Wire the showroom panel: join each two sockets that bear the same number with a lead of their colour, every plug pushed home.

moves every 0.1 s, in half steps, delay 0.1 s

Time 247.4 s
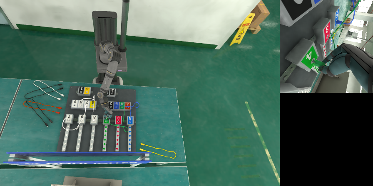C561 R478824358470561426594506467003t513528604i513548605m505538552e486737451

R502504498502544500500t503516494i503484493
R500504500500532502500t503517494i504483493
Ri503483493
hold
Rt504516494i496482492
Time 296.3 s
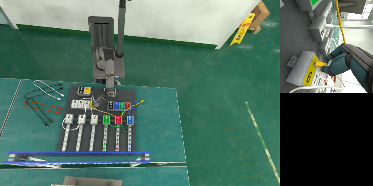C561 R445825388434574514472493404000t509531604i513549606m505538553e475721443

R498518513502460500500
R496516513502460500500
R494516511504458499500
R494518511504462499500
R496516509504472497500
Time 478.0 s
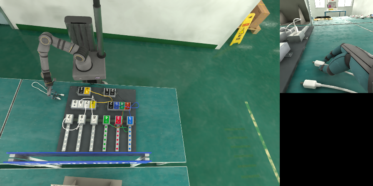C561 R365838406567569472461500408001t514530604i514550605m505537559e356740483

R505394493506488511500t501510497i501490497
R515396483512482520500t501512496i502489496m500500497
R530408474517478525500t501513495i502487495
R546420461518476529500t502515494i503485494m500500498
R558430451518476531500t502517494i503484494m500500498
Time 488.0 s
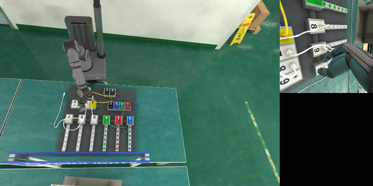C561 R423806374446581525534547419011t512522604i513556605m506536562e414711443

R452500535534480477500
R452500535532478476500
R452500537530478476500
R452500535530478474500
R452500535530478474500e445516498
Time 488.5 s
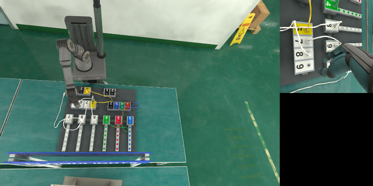C561 R413806382455581537554558439011t512522604i513556605m506536562e404712444

R450500536527476473500
R450500538525476471500
R452500537525478471500
R452500537525478469500
R452498535524480467500
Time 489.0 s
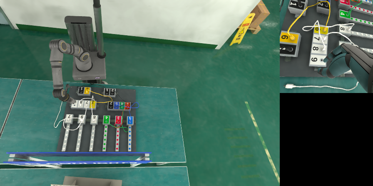C561 R403806391465581547575554462011t512522604i513556605m506536562e392716444

R452500535522480467500
R452500535522482467500
R450502538522482465500
R450502536522484465500
R452504535522486463500
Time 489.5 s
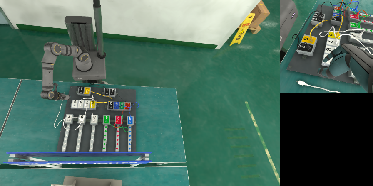C561 R394805398477580556590540481011t512522604i513556605m506536562e382723443

R452512535522488463500
R454524535522488463500
R461542530522490463500
R469558522522492465500
R482572512516494475500
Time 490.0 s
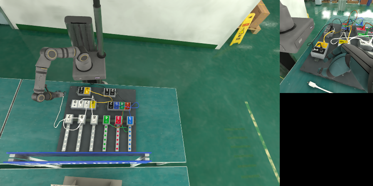C561 R384808407492574567599515495011t512522604i513556605m506536562e372735441

R491580506510496486500
R498572500
R500558500
R502534500
hold
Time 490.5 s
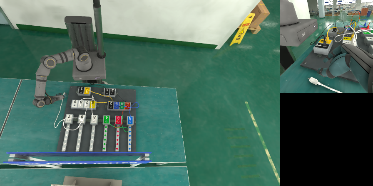C561 R380824409501568573600500499011t512522604i513556605m506536562e369750435

hold
hold
hold
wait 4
R495508507500502500500
R488520514500504500500
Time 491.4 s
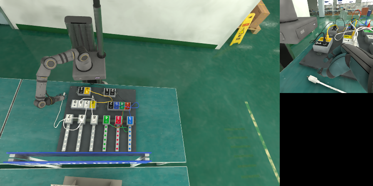C561 R381826409500568573600500499011t512522604i513556605m506536562e369751435

R480538522500506500500
R476552527500508500500
R478558522500508500500
R485556517
R493544507
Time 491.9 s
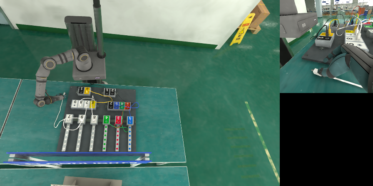C561 R377835414504568573600500494011t512522604i513556605m506536562e366756437

R497532505
hold
R500508500
hold
hold
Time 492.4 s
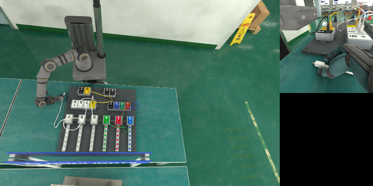C561 R376841415505568573600500494011t513522604i513556605m506536562e366760436

R500502500500498500500t499502500i500497500
R502502498t499505500i500495500
R502502498500498500500i500494500
R500502500t499505500i500493500
Rt499505500i500493500
Rt499505500i500492500
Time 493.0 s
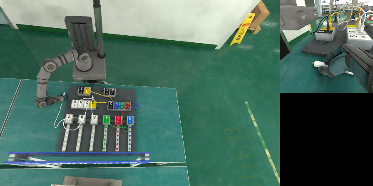C561 R376841415504568573600500495005t514526605i513552606m506536562e366760436

Rt500503499i501494498
R498500500498498502500t500509496i502488495m500500499
R493482495497496505500t501516494i503482492m500500497
R485460486494494509500t501518493i503481492
R479440475489492516500t501513496i502488496m500500497e505448507
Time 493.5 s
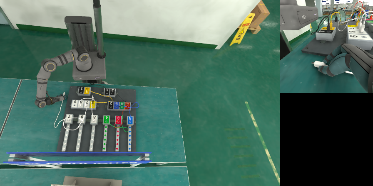C561 R376841415503568573600500495002t513528604i514548606m506536561e366759436

R475434466484492523500t500508497i501492497m500500497
R474436460481490530500t501508498
R474444458480490534500m500500497
R478454457478490537500
R480462459476490537500
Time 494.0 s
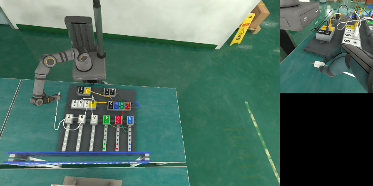C561 R370828407485576564598519501002t513527604i513548606m506537557e369746437

R482468459476490537500m500500498
R484472460474490537500
R487476462474490535500
R489478463472488534500m500501499
R491480463471488532500
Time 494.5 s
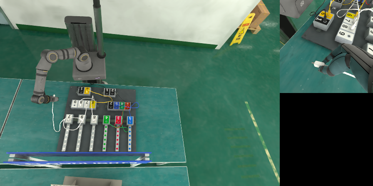C561 R365821398459578547589546502002t513527605i513548606m506537554e375734438

R491482465469488532500
R494484467469488530500
R494486469467488529500
R496488468466488527500
R496490470464486525500
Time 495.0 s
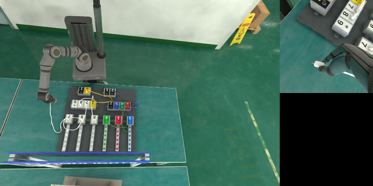C561 R362817389437574525575565497003t513527605i513548606m506538553e382725441

R499490472464486523500
R499492472463484521500
R501492473463482517500
R503492475462482515500
R506492479461482511500
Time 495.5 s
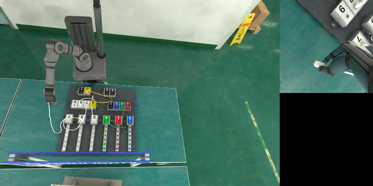C561 R361815382424565497564575485003t513527605i513548606m506538553e388717446

R508494478461480507500
R510494480460478503500
R513496481460476501500
R516496485463476497500
R520498488464474490500
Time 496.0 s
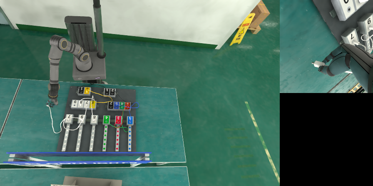C561 R363813377422556470563573473003t513527605i513548606m506538553e395712450

R523496492467474486500e541490492
R523494494466472484500
R526494495470472481500
R526494497474470478500
R529496501480468477500
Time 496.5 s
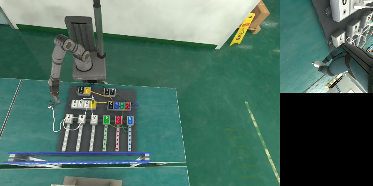C561 R368812374438549440576557469003t513527605i513548606m506538553e401710449

R531496504485466474500
R532498508489464474500t501509497i501493498
R535498512493462475500
R535500514500462476500
R537500515504460477500i501491497
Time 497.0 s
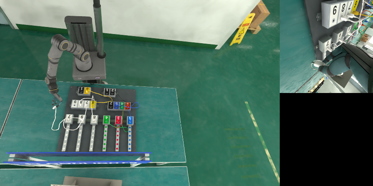C561 R375812374462550422590540482003t513528604i513549606m506538553e396711450

R535500516506460479500
R536500518510460480500
R538502517513462481500
R540502519515462483500
R542504521517462485500
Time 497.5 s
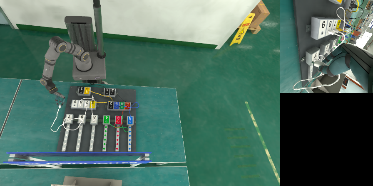C561 R385812378498558418596523515002t513528604i513549606m506538553e393714447

R543506523520462486500
R546508526522462488500
R548512528524462489500
R550518529524468489500
R550526527523474492500
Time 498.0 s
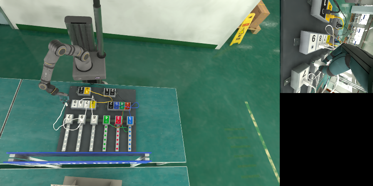C561 R395814383524567430590510541002t514528604i513549606m506538553e392718442

R543530523517482493500
R534532516513488495500
R520522509507494497500
hold
R502502500
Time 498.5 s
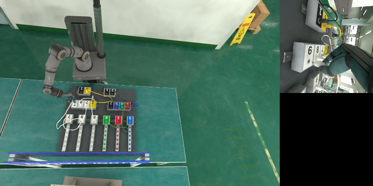C561 R405820389539574445583498556002t514528604i513549606m506538553e393721437

hold
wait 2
R500506500493500497500
R502514500487500496500
R502514500
R500510500
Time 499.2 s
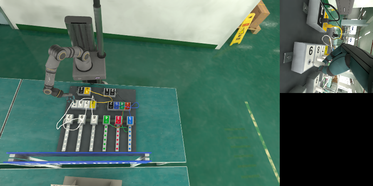C561 R406821389540573445582498557002t514528604i513549606m506538553e392722436

R500508500
R500508500
R500508500
R500506500500504500500
R500506500498516500500
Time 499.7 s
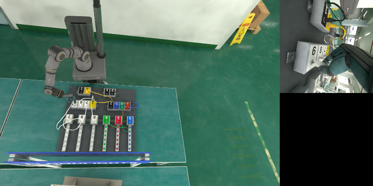C561 R406823389541571442582499557002t514528604i513549606m506538553e391724436

R502506500500530500500t501510497i502489496
R504506501500542500500t501512497i502488496
R504504501500546500500t502513496i503486495
R504504499500546500500t503515495i503484494
R504504499500546500500t503516494i503482493
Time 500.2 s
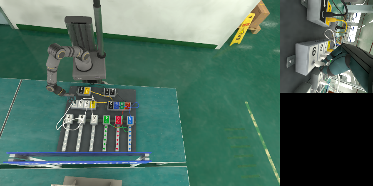C561 R406824389527570434593499538002t512529604i513549606m506538553e391721439

R504504499500546500500t503517493i502481492
R502504500500544500500t503517494
R500504500502532502500t503516494
hold
R495504497500506502500
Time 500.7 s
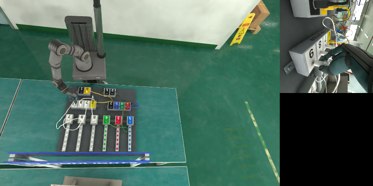C561 R407824389506570429600499507001t513530604i520549606m506538553e392717443

R495504497t504516494i496480491
hold
Rt505516494i497480491
hold
hold
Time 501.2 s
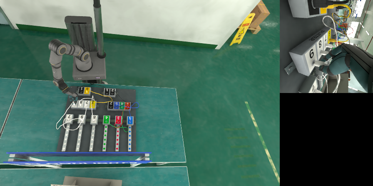C561 R407824389504570429600499504001t513529604i517549606m506538553e392717443

Rt506517493i502482492
hold
Ri503483493
hold
R502504498500496500500t504523490i504479490
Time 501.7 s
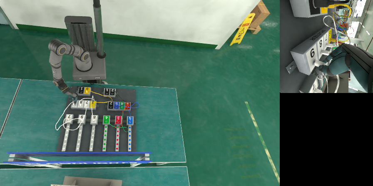C561 R406825389503570428600500504002t515528604i513548605m506538553e392717443

R499506496500484500500t506532483i507470483
R495508495502472500500i507469482
R492510491502464500500t505532483e482526481
R492514491502460500500
R493516493502460500500
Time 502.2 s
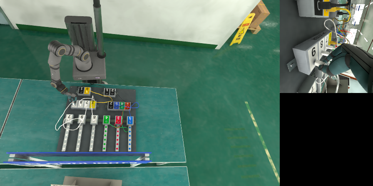C561 R406825389513570430598500518001t515530604i513548606m506538553e391719441

R493516495502460500500
R493518493500460500500t502530484i507467480
R492518491500460502500
R492516491500460502500
R492516491502464502500
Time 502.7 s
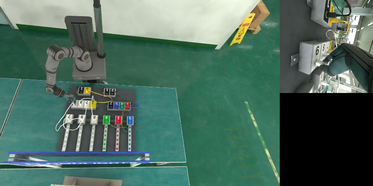C561 R405826388534569437588499547000t513531603i513550606m506538553e389724436

R494514491502476502500
hold
hold
hold
hold
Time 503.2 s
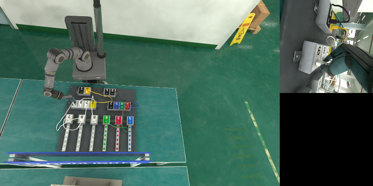C561 R405827388544570444579498561000t512533603i513551606m506538553e389728433

R499506496t503519492i505475489
R500500500t501505498i501494498
R498500500t500499500i500501500
R496500503t500499500i500501500
R488498510t500498500i500501500
R479492518t500498500i500501500
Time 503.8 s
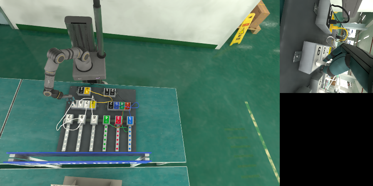C561 R405826389544570444580499561003t512531603i512554607m506538553e389727434

R472478524t500493501i500505499m500500502
R468464526t500486501i500510498m500499504
R465442529t500482501i500514498
R461426532t500485501i500511500m499499506
R461412532
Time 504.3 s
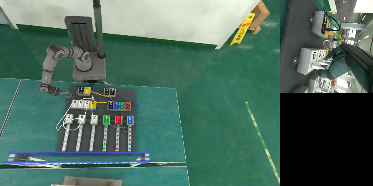C561 R398819394543570444580499560023t512516604i512566605m506537557e389723438

R465408529m500500504
R474412523
R481422516
R488438510m500500501
R491454506
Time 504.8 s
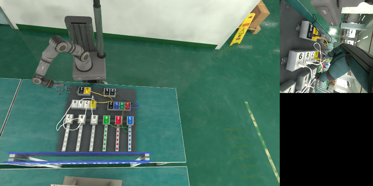C561 R392802400543570444580499560031t512509605i512570606m506536562e393713448

R496474503
hold
hold
hold
hold
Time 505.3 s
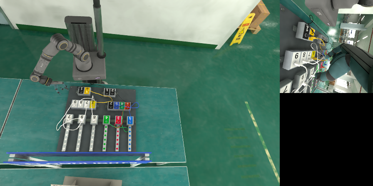C561 R391796401543570444580499560031t512509605i512570606m505536562e395711451

hold
hold
hold
hold
hold
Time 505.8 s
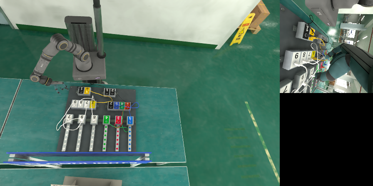C561 R391796401544570444580499560031t512509605i512570606m505536562e395711451

done
